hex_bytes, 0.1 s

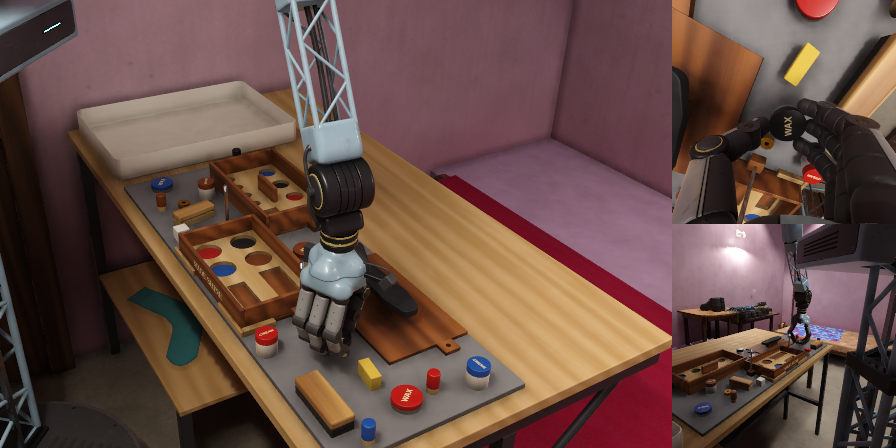R 16 824 1043, 0 100 1, -57 1 -82, 45, tips 0 -30 175, 30 25 176, 0 38 179, -30 25 177. Camera 891, 1 51 86, 100 -2 0

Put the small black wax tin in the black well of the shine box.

7BA7D56EA81E8047DECCF8007E380880080D802800812807800812802
